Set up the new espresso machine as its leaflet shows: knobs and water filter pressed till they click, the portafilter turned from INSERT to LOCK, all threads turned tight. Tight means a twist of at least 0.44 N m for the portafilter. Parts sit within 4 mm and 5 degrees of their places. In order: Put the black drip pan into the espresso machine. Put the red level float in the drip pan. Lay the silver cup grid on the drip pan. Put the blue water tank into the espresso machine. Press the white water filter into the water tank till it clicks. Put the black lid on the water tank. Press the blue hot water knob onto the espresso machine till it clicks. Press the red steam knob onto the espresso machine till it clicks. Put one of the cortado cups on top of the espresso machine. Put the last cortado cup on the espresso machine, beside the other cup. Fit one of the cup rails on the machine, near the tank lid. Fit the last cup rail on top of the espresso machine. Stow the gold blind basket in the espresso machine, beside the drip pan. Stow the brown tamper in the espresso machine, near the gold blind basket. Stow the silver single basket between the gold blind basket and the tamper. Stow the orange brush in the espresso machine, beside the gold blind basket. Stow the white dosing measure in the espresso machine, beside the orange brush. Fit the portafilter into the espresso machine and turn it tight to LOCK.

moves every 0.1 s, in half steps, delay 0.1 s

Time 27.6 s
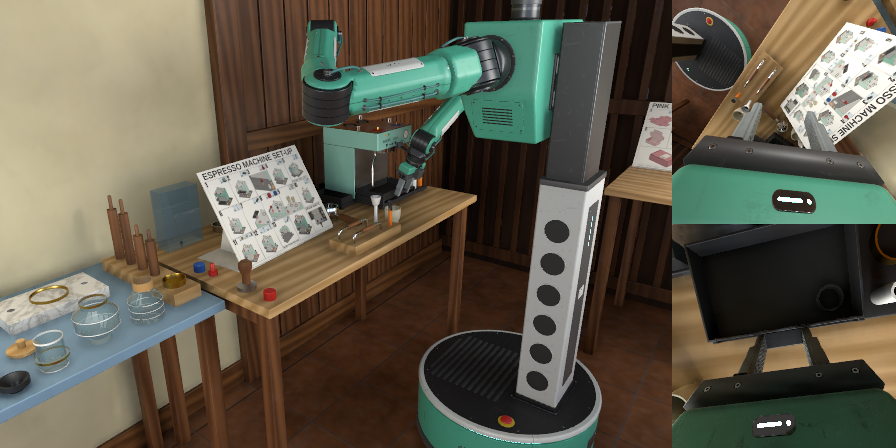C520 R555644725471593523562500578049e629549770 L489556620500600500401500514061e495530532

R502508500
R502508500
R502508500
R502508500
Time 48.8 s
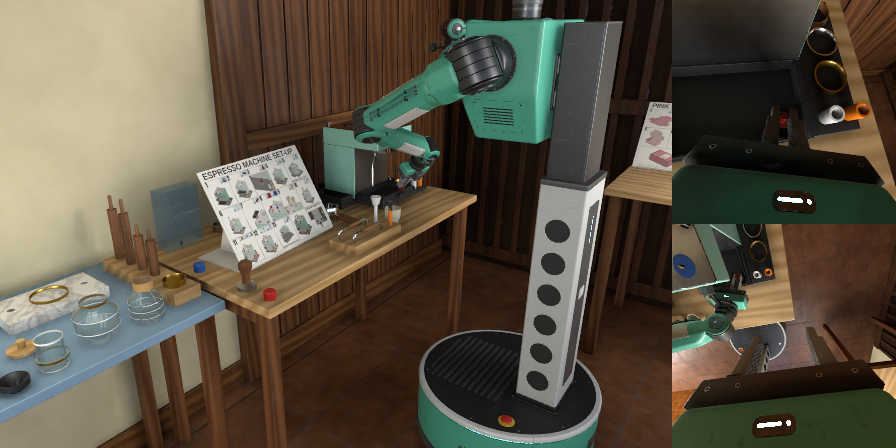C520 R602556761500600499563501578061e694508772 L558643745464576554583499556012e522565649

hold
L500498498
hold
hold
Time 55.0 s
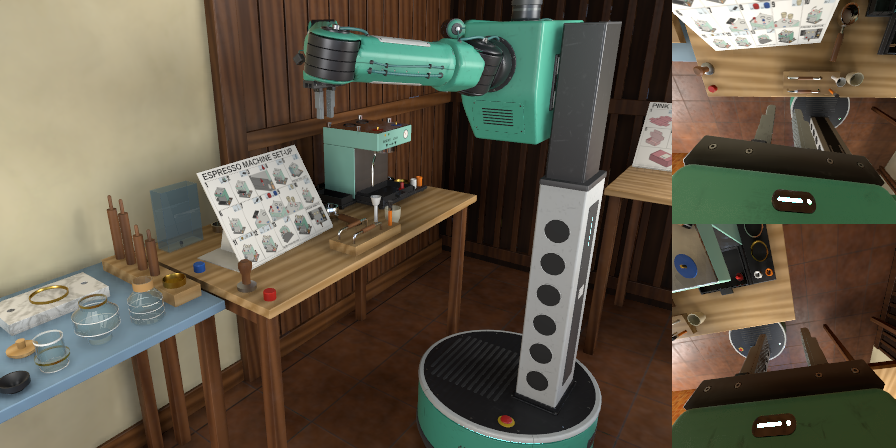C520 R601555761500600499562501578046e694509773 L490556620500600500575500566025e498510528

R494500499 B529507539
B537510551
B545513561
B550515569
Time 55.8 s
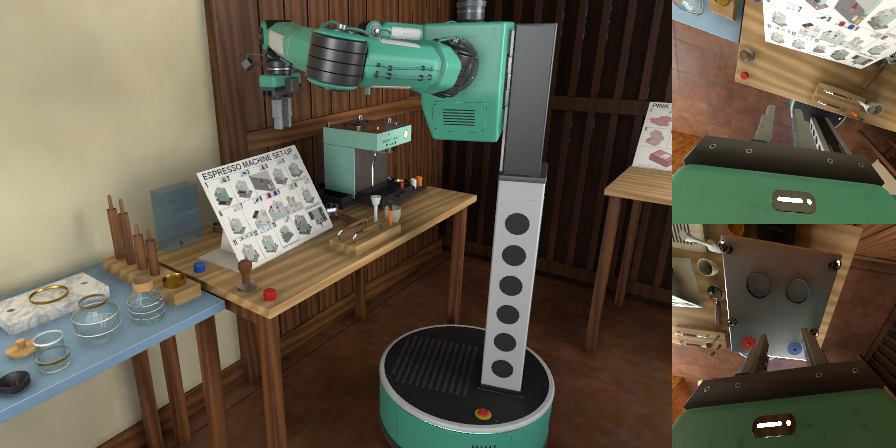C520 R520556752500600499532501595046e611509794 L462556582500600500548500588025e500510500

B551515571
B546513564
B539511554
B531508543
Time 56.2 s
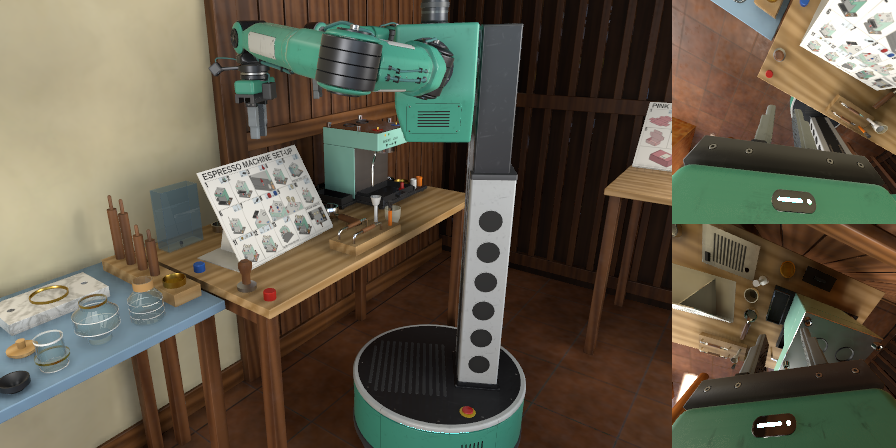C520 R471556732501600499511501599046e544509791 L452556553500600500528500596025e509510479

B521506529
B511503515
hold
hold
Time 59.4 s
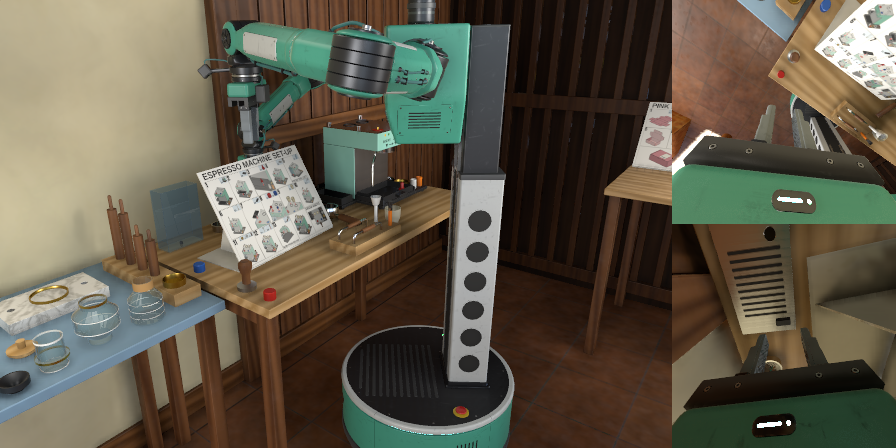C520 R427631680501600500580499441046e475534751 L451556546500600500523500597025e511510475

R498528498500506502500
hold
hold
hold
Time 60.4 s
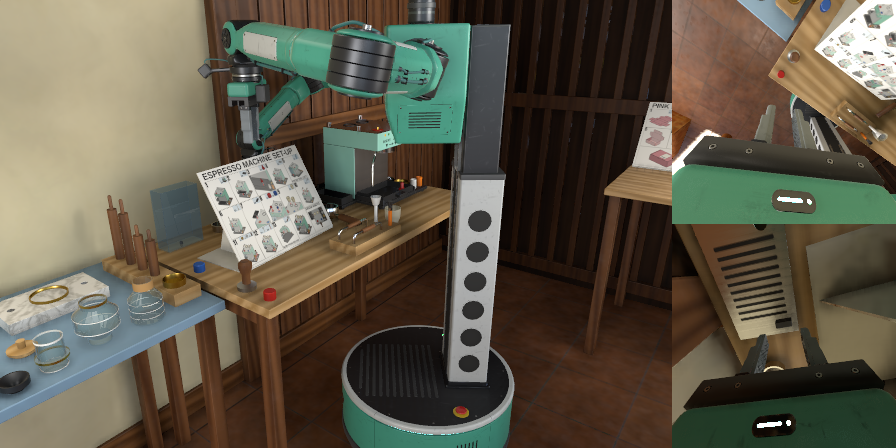C520 R426636680500600500578500437046e474539748 L451556546500600500523500597025e511510475

R502518502
R502538502498498500500
R504550502
R504546501
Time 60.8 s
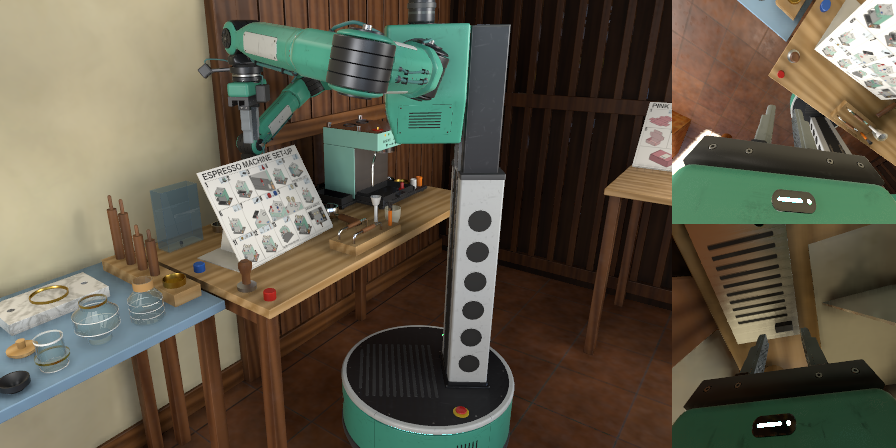C520 R426643680501600500578499438046e474543747 L451556546500600500523500597025e511510475

R502538500
R502530500
R502524502
R502520500
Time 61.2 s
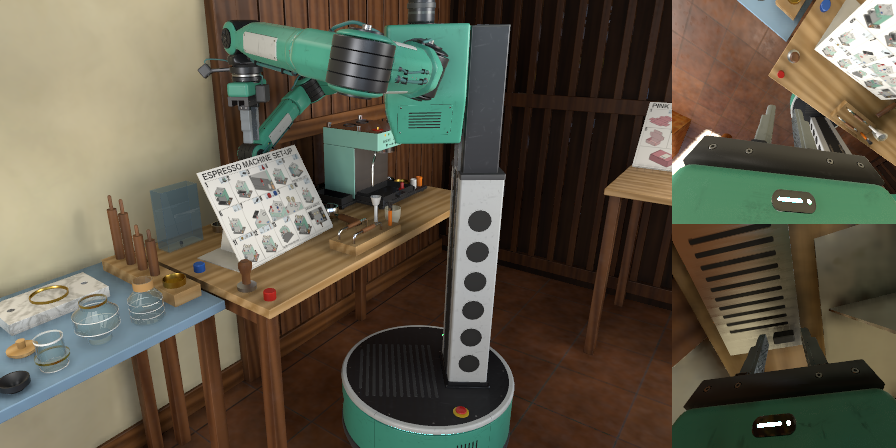C520 R426650680500600500578499438046e474547745 L451556546500600500523500597025e511510475

hold
R502502500
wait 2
R502498502500500500460
R502498502500500500460
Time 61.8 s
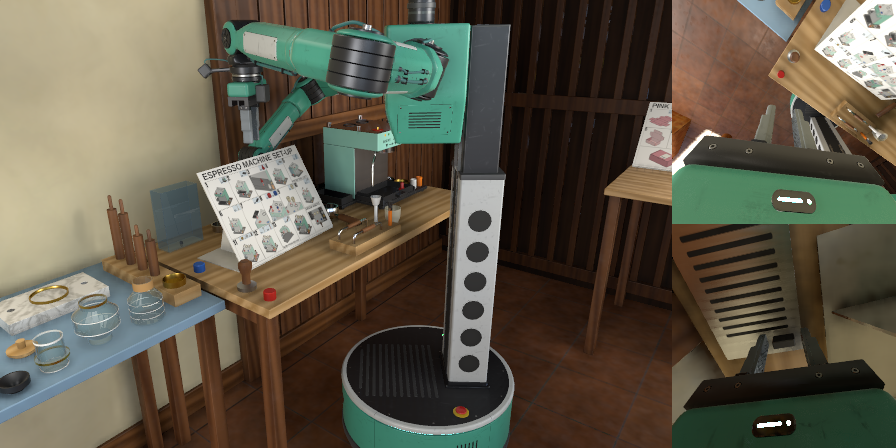C520 R426651680500600500578500438046e474548744 L451556546500600500523500597025e511510475

R502498500500500500460
R502498500
hold
hold
R502476502
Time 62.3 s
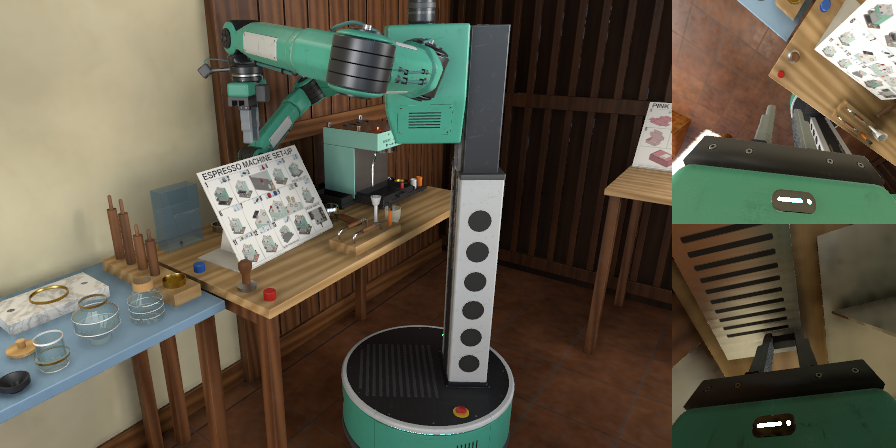C520 R426651680500600500578499438029e474548744 L451556546500600500523500597025e511510475

R502450500
R502424500
R506408499500498500500e498446518
R506396497500496500500
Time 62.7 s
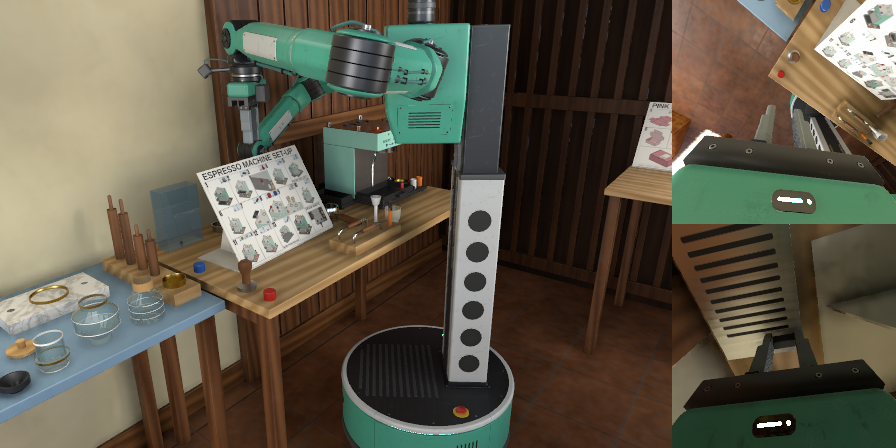C520 R426643680500600499578499438029e474543747 L451556546500600500523500597025e511510475

R509390495502494500500
R511390495
R511390495500496500500
R513390494500494500500
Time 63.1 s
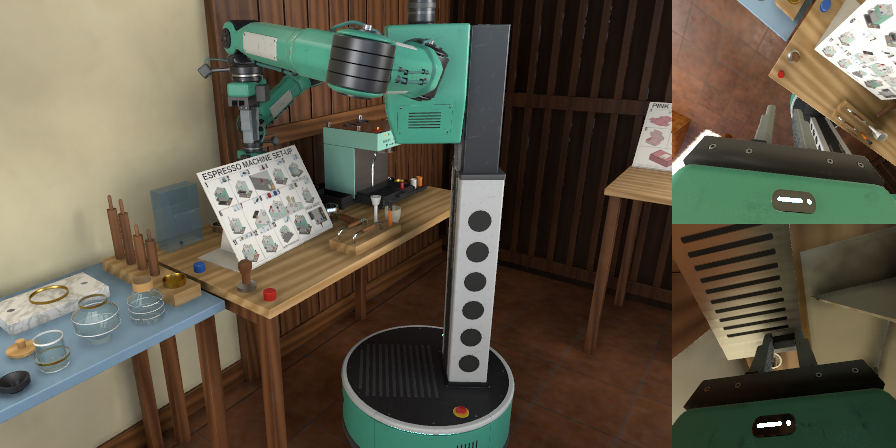C520 R427621678500600499580500440029e475531752 L451556546500600500523500597025e511510475

R515392490500492498500
R522392489502492498500e501444504 Le496498501
R526394485502492500500e503444504
R535398480502492500500e504448502
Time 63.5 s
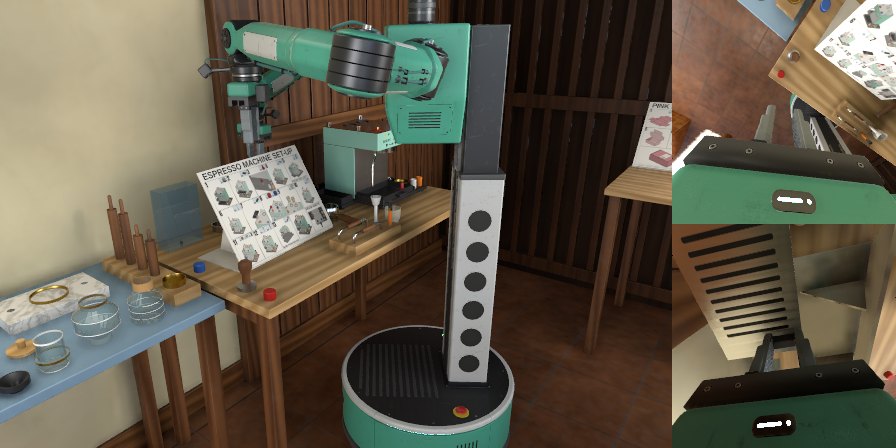C520 R430599676500600499583499444029e477520755 L451556546500600500523500597025e511510475

R545404478500490500500e506454503
R560418471500488500500e504460499
R571428465500486500500
R582438460500484498500
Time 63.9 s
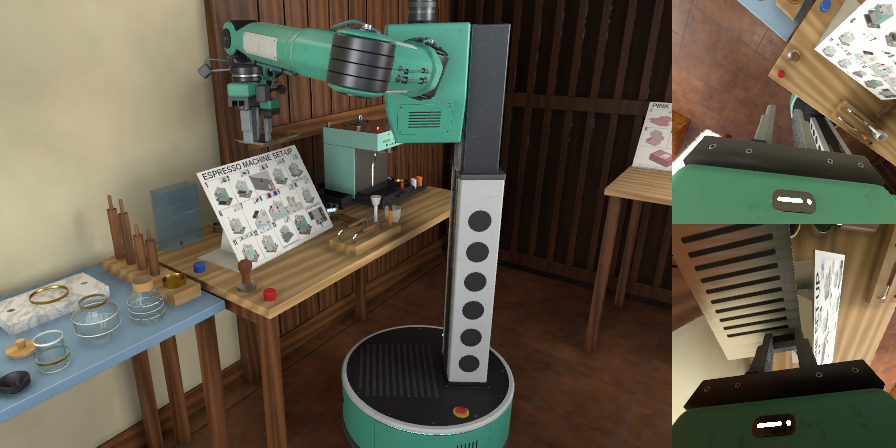C520 R439579671499600499587500450029e478510756 L451556546500600500523500597025e511510475

R582444458500484498500
R571450463502484500500
R558458469502484500500
R535474482500490498500
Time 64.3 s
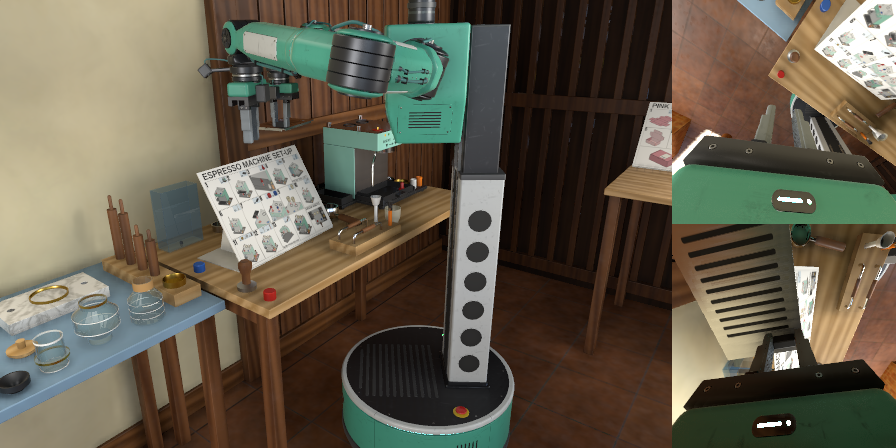C520 R456566662499600499592500462029e477502753 L451556546500600500523500597025e511510475

hold
hold
hold
hold
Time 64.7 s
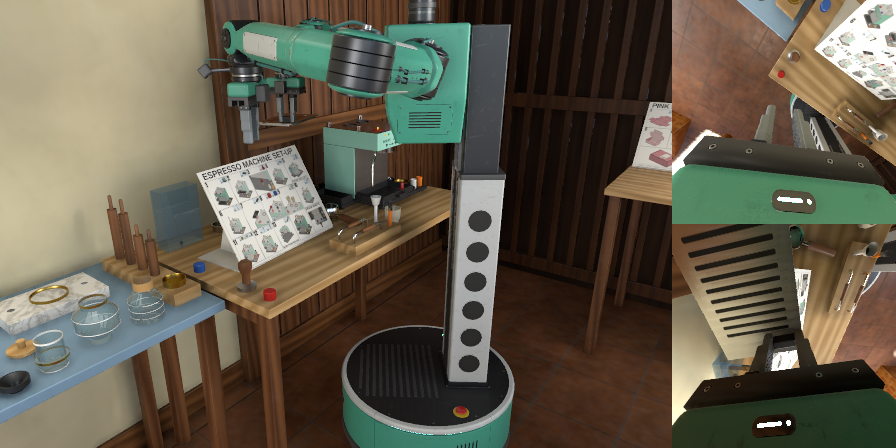C520 R459564661501600499593499464029e477502752 L451556546500600500523500597025e511510475

hold
R504496501
R504498501
hold
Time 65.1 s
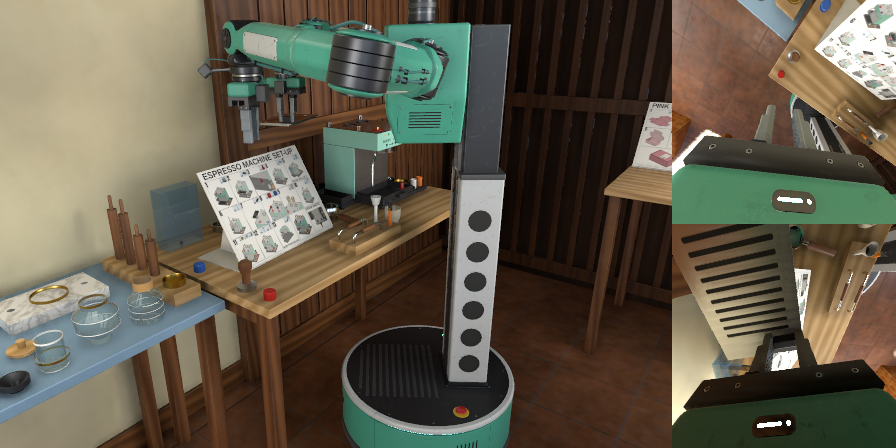C520 R459564660501600499593499464029e477502752 L451556546500600500523500597025e511510475

R504498502
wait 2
B498499497
B494497488
B486495475
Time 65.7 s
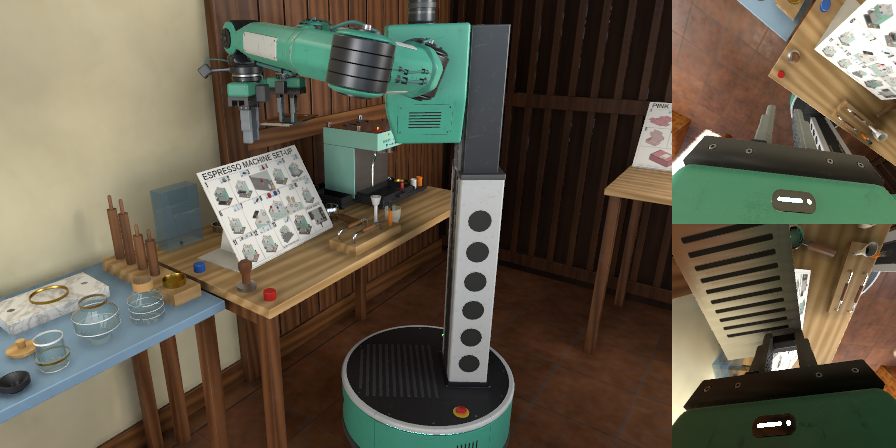C520 R459564661501600499593499464029e477502753 L450556546500600500523500597025e511510475

B479492461
B472490449
R507496505502500502500 B466488439
B461486431
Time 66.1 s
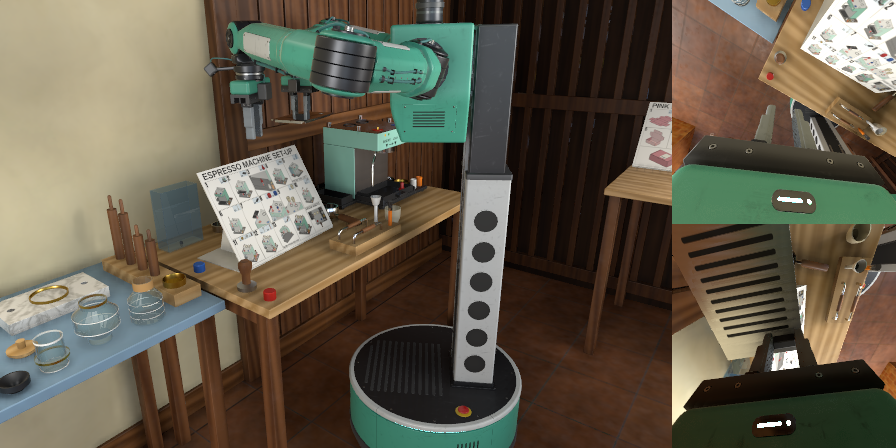C520 R471564674501600499589499454029e499502764 L451556561500600500533500594025e503510485

B459485425
B457485423
B457485422
B459486425
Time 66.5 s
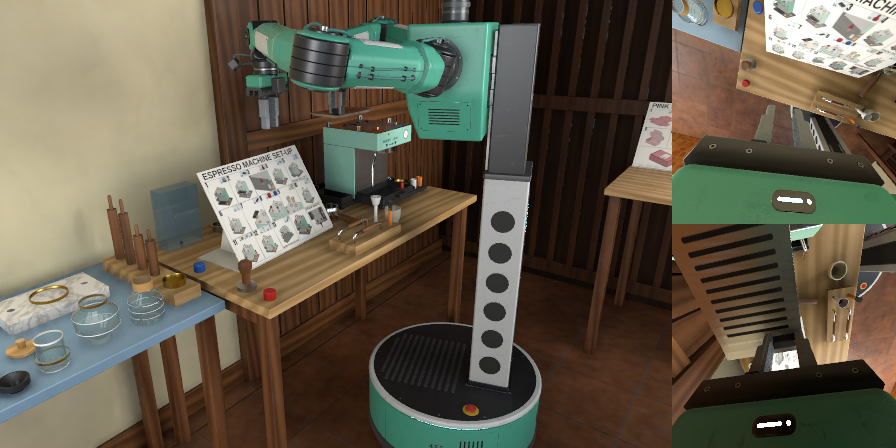C520 R501564698500600500577500437029e546502780 L457556592500600500552500585025e492510506

B461487428
B465488437
B470489447
R498498498 B477491458
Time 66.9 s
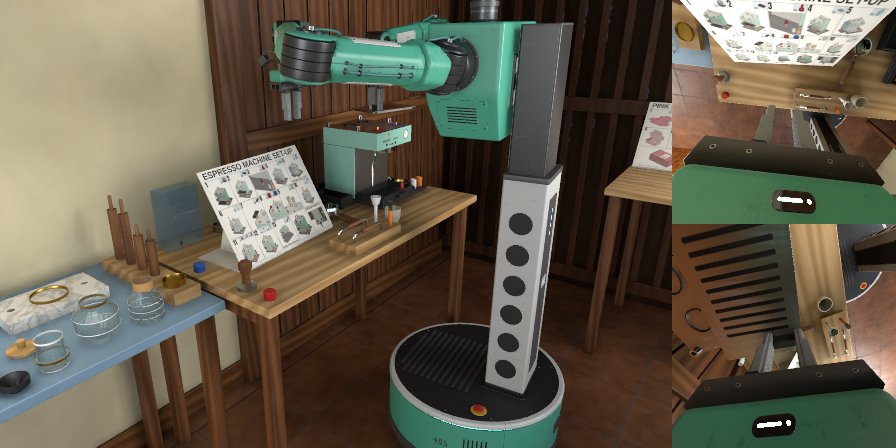C520 R534564715500600499563500422029e594502785 L469556620500600500569500573025e485510529

B484494470
B492497484
hold
hold
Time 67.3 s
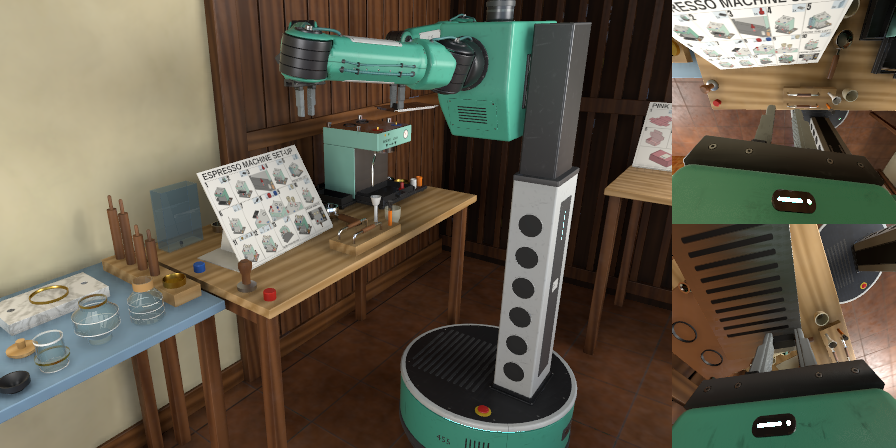C520 R549564720499600499555500417029e616502784 L476556632500600500575500566025e483510539

hold
hold
hold
hold
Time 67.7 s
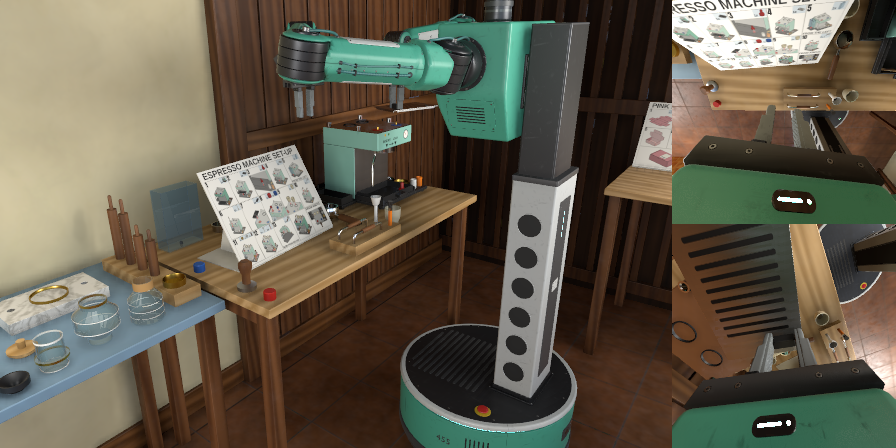C520 R548564720500600500555500417029e616502784 L475557632500600500575500566025e483510539

hold
hold
hold
hold
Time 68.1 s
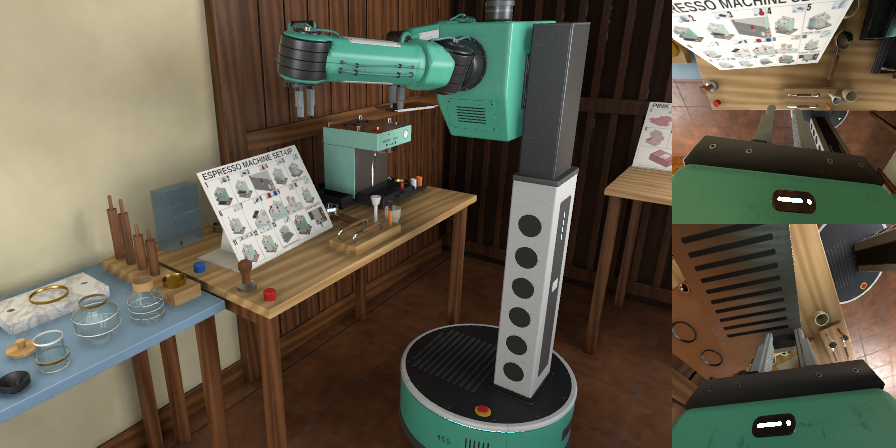C520 R549564720500600500555500417029e616502784 L475556632500600500575500566025e483510539

R528520473500494500500
R551540446500486500500
R565546432502482500500
R566540428500482500500
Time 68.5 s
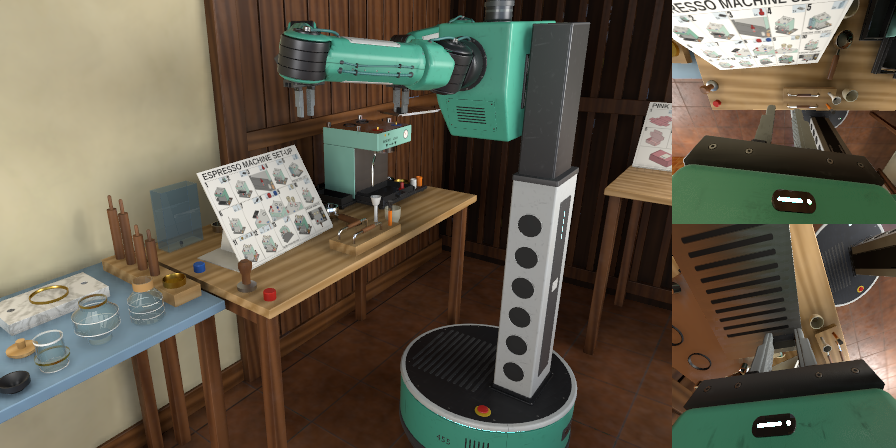C520 R553569715500600499559500419029e615504784 L475556632500600500575500566025e483510539

R561548431500482498500e463520491
R553560436500484498500e453530488
R539574445500486498500e449544487
R528584451500488500500e449558485
